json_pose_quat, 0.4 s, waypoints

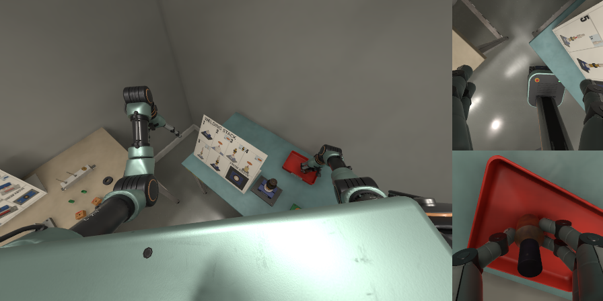R 422 -549 41, 5 -3 -100, 26 97 -2, 25, tips 0 -21 145, 12 21 146, -12 21 146. L 573 238 311, 0 0 -100, 0 -100 0, 126, tips 0 75 145, 12 -74 147, -12 -74 147. Base. Camera 122 -10 900, 50 -6 -86, -12 -99 0
{"right": {"position": [0.422, -0.549, 0.041], "rotation": [0.025, 0.131, 0.991, -0.012], "gripper": 0.025, "thumb": [0.000, -0.021, 0.145], "index": [0.012, 0.021, 0.146], "middle": [-0.012, 0.021, 0.146]}, "left": {"position": [0.573, 0.238, 0.311], "rotation": [0.001, -1.000, 0.000, 0.001], "gripper": 0.126, "thumb": [0.000, 0.075, 0.145], "index": [0.012, -0.074, 0.147], "middle": [-0.012, -0.074, 0.147]}, "base": [0.000, 0.000, 0.000]}

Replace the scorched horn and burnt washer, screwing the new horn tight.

{"right": {"position": [0.423, -0.549, 0.038], "rotation": [0.030, 0.131, 0.991, -0.018], "gripper": 0.010, "thumb": [0.000, -0.004, 0.139], "index": [0.012, 0.008, 0.142], "middle": [-0.012, 0.009, 0.142]}, "left": {"position": [0.573, 0.239, 0.311], "rotation": [0.000, -1.000, 0.000, 0.000]}}
